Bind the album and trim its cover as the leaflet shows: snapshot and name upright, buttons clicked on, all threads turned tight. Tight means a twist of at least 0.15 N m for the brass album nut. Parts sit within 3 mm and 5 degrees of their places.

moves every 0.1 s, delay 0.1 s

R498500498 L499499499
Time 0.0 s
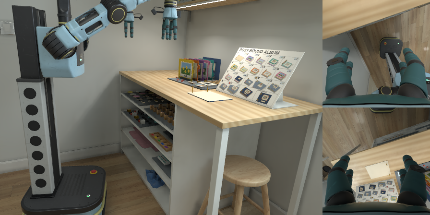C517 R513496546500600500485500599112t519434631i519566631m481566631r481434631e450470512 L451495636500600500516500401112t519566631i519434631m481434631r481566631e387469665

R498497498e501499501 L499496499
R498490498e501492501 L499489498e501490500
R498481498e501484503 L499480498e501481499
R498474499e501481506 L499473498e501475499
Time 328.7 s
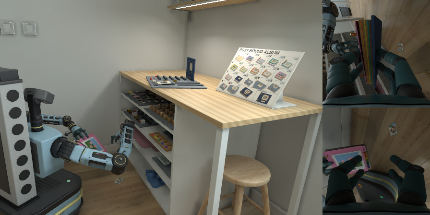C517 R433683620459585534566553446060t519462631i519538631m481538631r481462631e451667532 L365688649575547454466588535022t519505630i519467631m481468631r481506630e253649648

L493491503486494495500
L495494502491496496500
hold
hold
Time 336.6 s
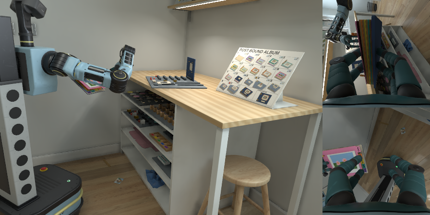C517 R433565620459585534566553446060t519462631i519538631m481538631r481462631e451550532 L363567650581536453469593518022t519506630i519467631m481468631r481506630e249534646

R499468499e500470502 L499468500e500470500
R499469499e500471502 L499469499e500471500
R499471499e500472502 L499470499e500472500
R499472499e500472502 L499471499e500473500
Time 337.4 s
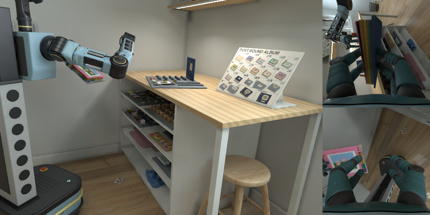C517 R433547620459585534566553446060t519462631i519538631m481538631r481462631e451532532 L363549650581536453469593518022t519506630i519467631m481468631r481506630e249516646

R499474499e500474502 L500473499e501475500
R499475499e500475502 L500474499e501476500
R499476499e500476502 L499475499e500476500
R499475499e500476502 L499475499e500477500
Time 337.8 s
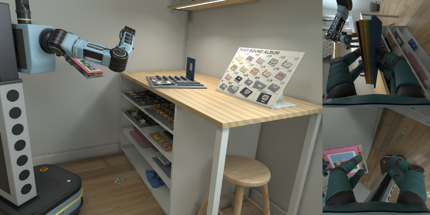C517 R433537620459585534566553446060t519462631i519538631m481538631r481462631e451522532 L363540650581536453469593518022t519506630i519467631m481468631r481506630e249505646

R499476499e499476502 L499475499e500477500
R499478499e499475500 L499477499e501476500
R499482499e499478500 L499481499e501479501
R500487499e499486500 L499487499
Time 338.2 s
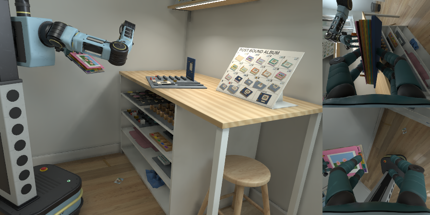C517 R433531620459585534566553446060t519462631i519538631m481538631r481462631e451516532 L363533650581536453469593518022t519506630i519467631m481468631r481506630e249500646

Re500493501
R500497499 Lt499474483i501546478r501467476
hold
hold
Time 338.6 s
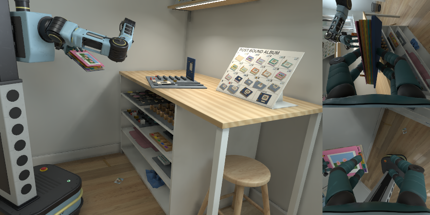C517 R433528620459585534566553446060t519462631i519538631m481538631r481462631e451512531 L363531650581536453469593518022t518506630i519467631m481468631r481506630e249496646

hold
B501498499
B503493497
B506486493
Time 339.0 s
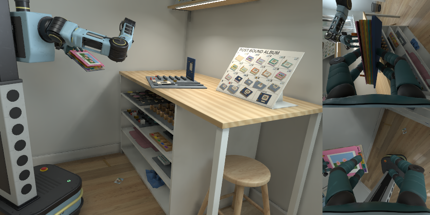C517 R433528620459585534566553446060t519462631i519538631m481538631r481462631e452512531 L363531650581536453469593518022t518506630i519467631m481468631r481506630e249496646

R502500498500500500500 B510479490
B513471487
B515464483
B518458480
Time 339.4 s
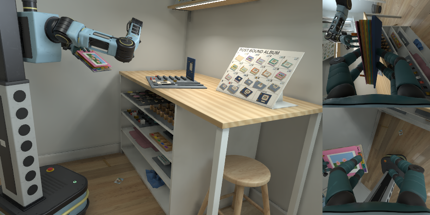C517 R447528615460585535564553444060t519462631i519538631m481538631r481462631e461512527 L379531648579536450470593519022t518506630i519467631m481468631r481506630e262496648

B521453478
B522448476
B524444474
B525440472
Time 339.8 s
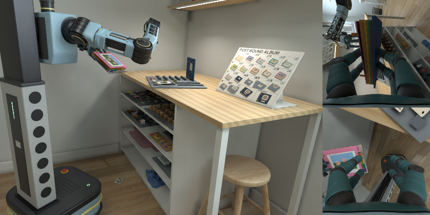C517 R479528602463585538559553439060t519462631i519538631m481538631r481462631e488512511 L414531640575536444471593521022t518506630i519467631m481468631r481506630e300496649

B526438471
B527436471
B527435470
B527436470
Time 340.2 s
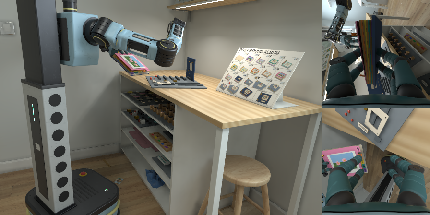C517 R514528583467585541553553434060t519462631i519538631m481538631r481462631e514512493 L452531627569536438473593524022t518506630i519467631m481468631r481506630e340496647

B527437471
B526439472
B525442473
B523445474
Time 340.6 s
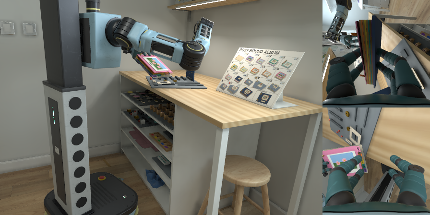C517 R547528563470585544547553430060t519462631i519538631m481538631r481462631e538512473 L489531612564536432475593526022t518506630i519467631m481468631r481506630e378496641

L498498500 B521450476
B519455479
B517461482
B515467485
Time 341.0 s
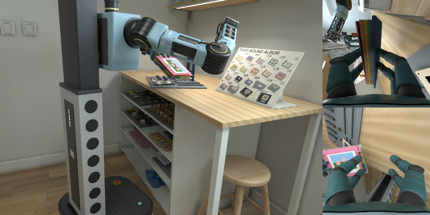C517 R567528547473585546543553427060t519462631i519538631m481538631r481462631e552512459 L512530599560536428477593528022t518506630i519467631m481468631r481506630e401496636

B512474488
B508481491
B505489495
hold
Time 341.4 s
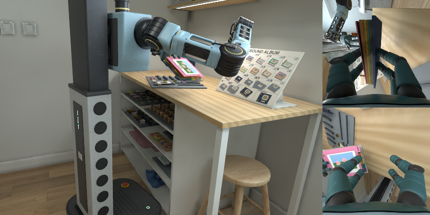C517 R579528537474585547540553426060t519462631i519538631m481538631r481462631e562512449 L526530592557536426478593529022t518506630i519467631m481468631r481506630e418496632

hold
hold
hold
hold
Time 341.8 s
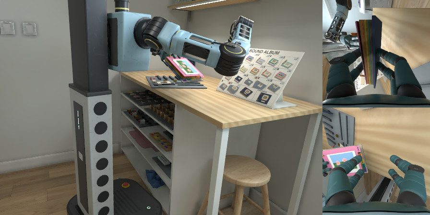C517 R578528538475585546541553425060t519462631i519538631m481538631r481462631e562512449 L525530592557536426478593528022t518506630i519467631m481468631r481506630e419496632

L507506491498503498500
L514513483496505497500
L522521475493508496500
L528525471492509495500
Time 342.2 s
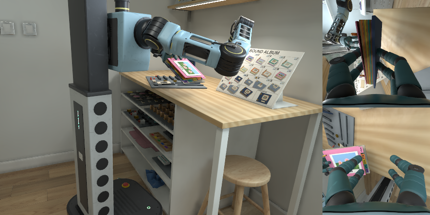C517 R579528538475585547541553425060t519462631i519538631m481538631r481462631e562512449 L529534588554533423481595527022t518506630i519467631m481468631r481506630e425499632

L530527468491510494500
L530528467492510494500
L525528471493508495500
L520528476494506496500
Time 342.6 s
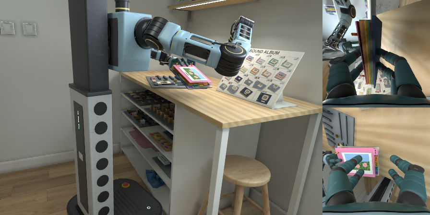C517 R579528538475585546541553425060t519462631i519538631m481538631r481462631e562512449 L539543578546523414489597520022t518506630i519467631m481468631r481506630e440508629

L513525484496504497500
L507522490
L503520496
L500518498499500499500
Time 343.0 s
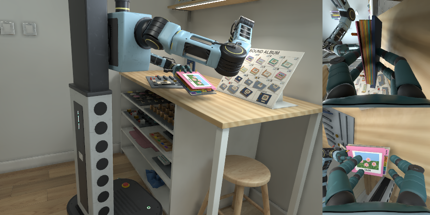C517 R579528538475585547541553425060t519462631i519538631m481538631r481462631e562512449 L542551574543520412491598518022t518506630i519467631m481468631r481506630e446514626

L499516499t501474483m500544478r500467477
L499514499
hold
hold
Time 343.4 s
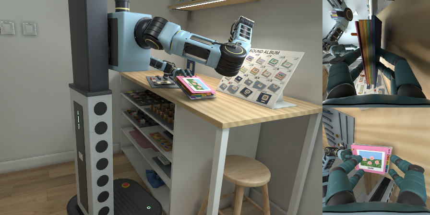C517 R579528538475585547540553425060t519462631i519538631m481538631r481462631e562512449 L543556574543519412492598517022t519506630i519467631m481469631r481506631e447517625

hold
hold
L498499500
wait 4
L498498499
hold
hold
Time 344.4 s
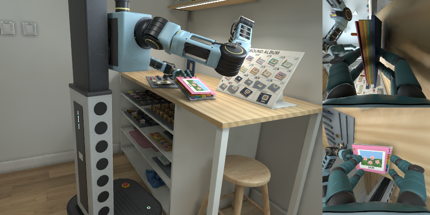C517 R579528538475585547540553426060t519462631i519538631m481538631r481462631e562512449 L542556574543519412492598517022t519506630i519467631m481469631r481506631e447517625

L498499500
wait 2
L498499500502500501500t500486493i500525493m500524493r500481490
L499499499504500502500t499500500i500501500m500499500r500499500
L499499499506500503500t500502500i500498500m500498500r500502500
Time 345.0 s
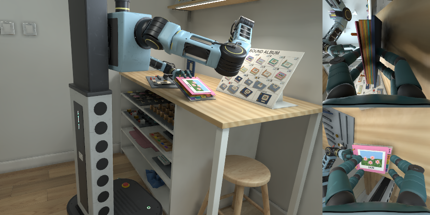C517 R579528538475585547540553426060t519462631i519538631m481538631r481462631e562512449 L542557574543522412491598520024t519507631i519466631m481468631r481507631e447516625

L499500500507500503500t500503500i500496500m500496500r500504500
L499500500507500503500t500516499i500490500m500491500r500516499
L499500499507500504500t500531499i500478500m500479500r500534498
L499500499507500504500t500544497i500471500m500472501r500548495
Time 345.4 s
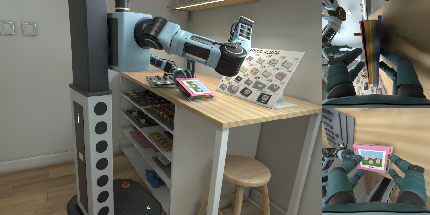C517 R579528538475585547540553425060t519462631i519538631m481538631r481462631e562512449 L542557574542530414487595527052t519525631i519456631m481458631r481524632e447513626

L499500499506500503500t500545493i500478500m500476500r500547492
L498500500504500502500t500534491i500488499m500488499r500535490
L499499500t500519494i500500499m500499499r500520493
Lt500498502i500512500m500510500r500498502
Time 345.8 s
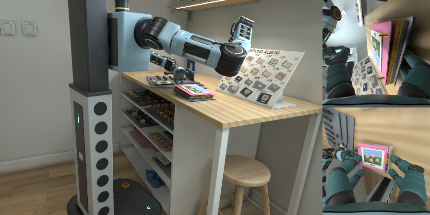C517 R579528537475585547541553426060t519462631i519538631m481538631r481462631e562512449 L542556573542535416485594531110t519561627i519435631m481437631r481562627e448510627

L498504503501500501500t500486504i500507502m500506502r500483505
Lt500479504i500513504m500513504r500473504
Lt500478502i500518505m500518504r500470502
Lt500488501i500511503m500511503r500482501
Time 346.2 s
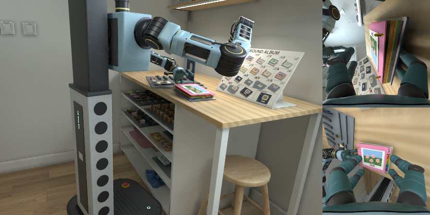C517 R579528538475585546540553425060t519462631i519538631m481538631r481462631e562512449 L542557574541536416484593532083t519546631i519447634m481447634r481545631e448510627

Lt500492499i500507499m500507499r500489499
Li500501497m500501497
Lt500516500i500491496m500491496r500521499
Lt500519500i500490497r500525499
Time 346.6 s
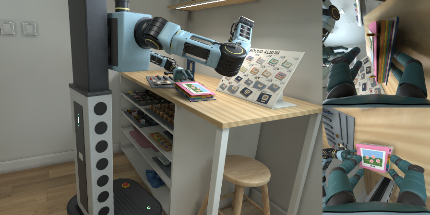C517 R579528538475585547540553425060t519462631i519538631m481538631r481462631e562512449 L542557574541536416484593532068t519539631i519455633m481455633r481538631e448510627

Lt500519499r500525497
Lt500510499m500496499r500515497
Lt500505499r500505499
Lr500503499
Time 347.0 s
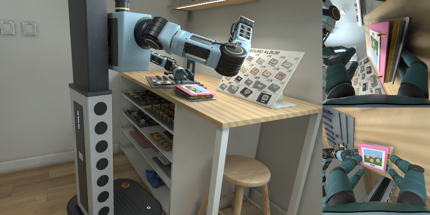C517 R579528538475585547540553426060t519462631i519538631m481538631r481462631e562512449 L542557574541536416484593532093t519557631i519447631m481447631r481557630e448510627

Lt500502500
Lt500501500r500501500
Lr500501500
Lt500500499r500501500
Lr500499500
Lt500499500
L499500498503500501500
L500500497506500503500t500499500r500499500
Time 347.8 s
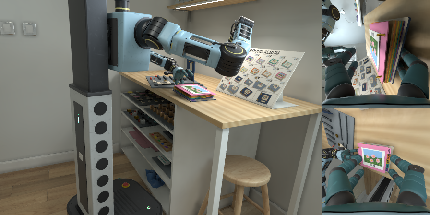C517 R579528538475585547541553426060t519462631i519538631m481538631r481462631e562512449 L542557574541536416484593532092t519555631i519447631m481447631r481555631e448510627

L501500495510500505500t500499500
L501500495513500507500t500499500
L501500495514500507500
L501500496514500507500r500499501
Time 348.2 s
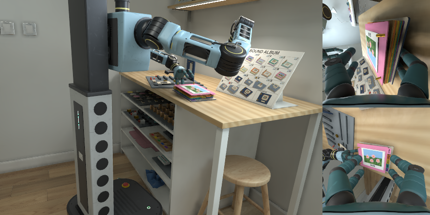C517 R579528538475585547541553425060t519462631i519538631m481538631r481462631e562512449 L543558573539547421479588542091t519554631i519447631m481447631r481554631e449506627

L500501497513500506500
L500501498511501506500t500499501
L499501499511500506500r500499500
L499501499512500506500
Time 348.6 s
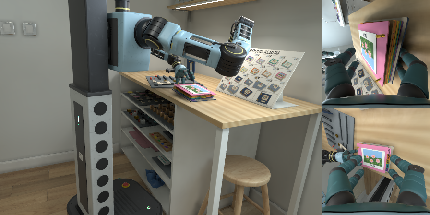C517 R579528538475585547541553426060t519462631i519538631m481538631r481462631e562512449 L543559572535560428474580553090t519553631i519447631m481447631r481553632e453498627

L499501500511500505500t500499500
L499501500510500505500
L498502501509500505500
L498501502509500505500
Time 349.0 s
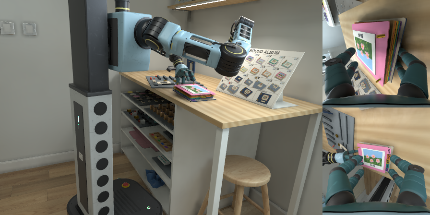C517 R579528538475585547540553426060t519462631i519538631m481538631r481462631e562512449 L543560572532569435469572562090t519553631i519447631m481447631r481553631e456492625

L496501504509500504500
L496499506507500503500
L495498507505500502500
L495498507504500502500
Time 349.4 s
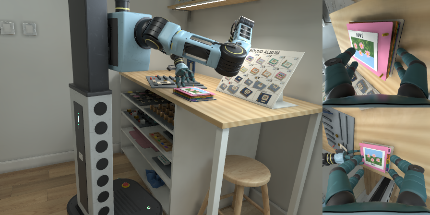C517 R579528538475585547541553426060t519462631i519538631m481538631r481462631e562512449 L542560574529576442466565569089t519552631i519447631m481447631r481553631e459487624

L496498505t500501500
hold
hold
hold
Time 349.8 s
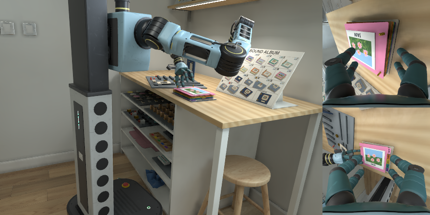C517 R579528538475585547540553426060t519462631i519538631m481538631r481462631e562512449 L541560575528578444465563570090t519553631i519447631m481447631r481553631e458485624

L497501496504501502500
L495503491509501504500
L492506486514501507500e521472482
L490508482519501509500
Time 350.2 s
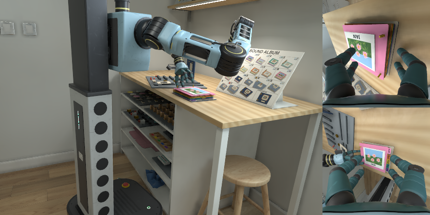C517 R579528538475585547541553425060t519462631i519538631m481538631r481462631e562512449 L541560574525582448464558573090t519553631i519447631m481447631r481553631e460483623

L490509481521501510500
L490508482521500510500
L493507487518500508500
L496506492514500506500
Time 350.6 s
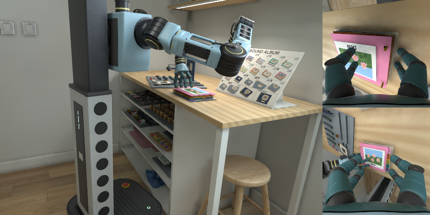C517 R579528538475585547540553426060t519462631i519538631m481538631r481462631e562512449 L538564568515594469460535585090t519553631i519447631m481447631r481553631e471470611

L498504496509500504500
hold
L498500500
hold
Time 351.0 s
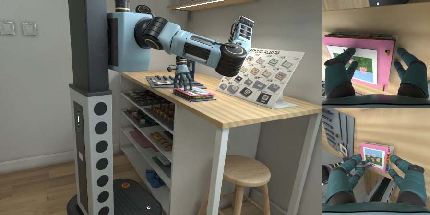C517 R579528538475585547541553426060t519462631i519538631m481538631r481462631e562512449 L537565567512596476458527587090t519553631i519447631m481447631r481553631e474467606

hold
hold
hold
Lt500496500i500504500m500505500r500496500
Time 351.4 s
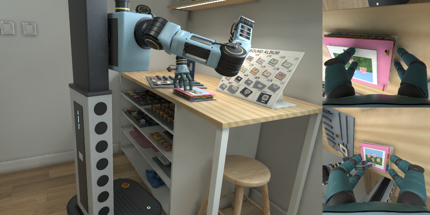C517 R579528538475585547540553426060t519462631i519538631m481538631r481462631e562512449 L537565567512596476458526587090t519553631i519447631m481447631r481553631e474467606

hold
Lt500496500i500504500
Lt500494501i500511501m500511501r500489501
Lt500485500i500524500m500524500r500477500
Lt500482499i500530498m500529498r500471497
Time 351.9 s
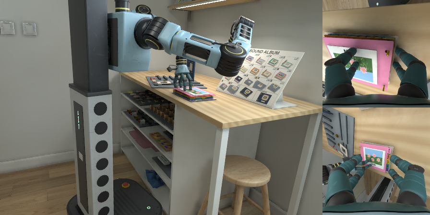C517 R579528538475585547540553426060t519462631i519538631m481538631r481462631e562512449 L537565567512596476459527587078t519546632i519453632m481453631r481545632e474467606

Lt500505499i500496499m500496499r500506499
Lt500509499i500490499m500489499r500509499
Lt500511499i500486499m500485499r500512499
Lt500504500i500489499m500489499r500506499
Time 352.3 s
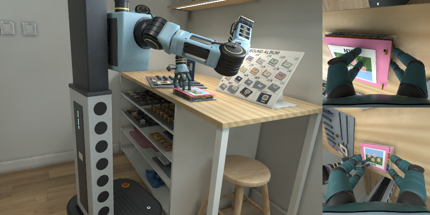C517 R579528538475585547541553425060t519462631i519538631m481538631r481462631e562512449 L537565567512596476459527587077t519548631i519455631m481455631r481547631e474467606

Lt500499500i500493499m500493499r500501500
Lt500498500
Li500502500m500502500r500498500
Li500504501m500505501
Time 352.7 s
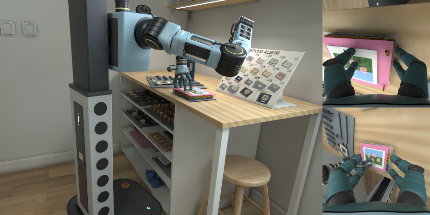C517 R579528538475585547540553426060t519462631i519538631m481538631r481462631e562512449 L537565567512596476459526587086t519549631i519447630m481446630r481550631e474467606

hold
Li500504501
hold
Li500503500m500502500
Lm500503500
L498500501i500503500
hold
L498500502
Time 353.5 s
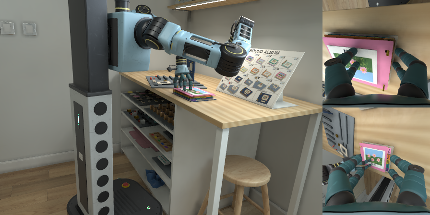C517 R579528538475585547540553426060t519462631i519538631m481538631r481462631e562512449 L537565567512596476459527587081t519548631i519451631m481451631r481548631e474467606

L498500502
L498500502
L498500502m500502501
L498500502
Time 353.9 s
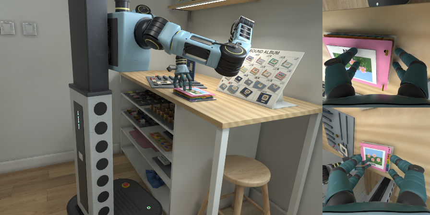C517 R579528538475585547540553426060t519462631i519538631m481538631r481462631e562512449 L537565568512596476459527587081t519548631i519451631m481452631r481548631e473467606

Li500502501
hold
hold
R491509498t500506500i500494500m500494500r500506500 L498497501499500500500t500493500i500507500m500506500r500494500
R483518496500501500500t500512500i500488500m500488500r500512500 L498494502498500499500t500487500i500511500m500511500r500488500
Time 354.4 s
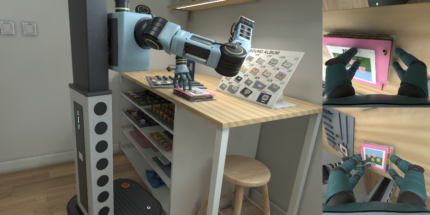C517 R579528538475585547541553426059t519462631i519538631m481538631r481462631e562512449 L537565568512596476459527587081t519548631i519451631m481451631r481548631e473467607

R475528493t500512500i500488500m500488500r500512500 L497493506495500498500t500487500i500511500m500511500r500488500
R469534492499502500500t500501500i500498500m500498500r500502500 L497494509492500496500t500488500i500511500m500511500r500488500
R467538491499502500500t500509498i500486497m500486497r500514497 L496496512489500494500t500495500i500511499m500511499r500488500
R466539491499502500500t500504500i500495500m500495500r500505500 L496497513487500493500t500503500i500512500m500512500r500488500
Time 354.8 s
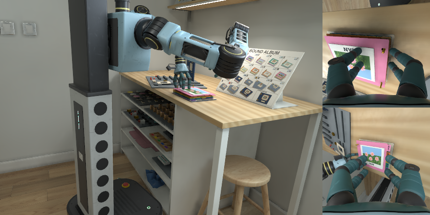C517 R571537536476585547539553425040t519472631i519528631m481528631r481472631e558514441 L536563570514594470459533585053t519533631i519464631m481464631r481535631e469469612

R466540490499502500500t500511497i500485496m500485496r500515496 L496498513487500494500i500512500m500512500r500488500
R466539490t500500501i500500501m500501501r500500501 L496498512488500494500t500499500i500505500m500505500r500499500
R468537492500502500500t500498501i500503501m500503501r500497501 L497498511489500495500t500488498i500509497m500509497r500491497
R472534494 L497499509491500495500t500496500i500505500m500505500r500496500
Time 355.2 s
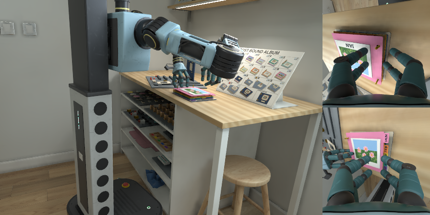C517 R561550533477586547538552423023t519479630i519518630m481519630r481482630e554512433 L536562573520588458462547580043t519535631i519475631m481475631r481525631e461476620

R478528498 L497500506t500488500
R485521502 L498500504497500498500t500492499i500512497m500512497r500489497
R491515505 Lt500480494i500529487m500529487r500472487
R494512505 Lt500498500i500500501m500500501r500500501
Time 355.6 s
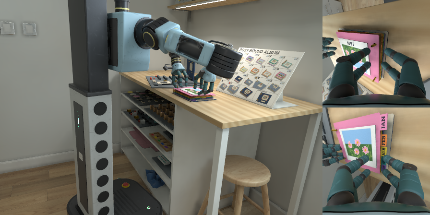C517 R555558532478585547537552423029t519477631i519522631m481523631r481478631e553513431 L535562575523585452464553577025t519523630i519481630m481481630r481519630e459478622

R496508504 Lt500493499i500507498m500507498r500493498
Lt500506504i500484506m500486505r500513505
Lt500504502
Lm500489503
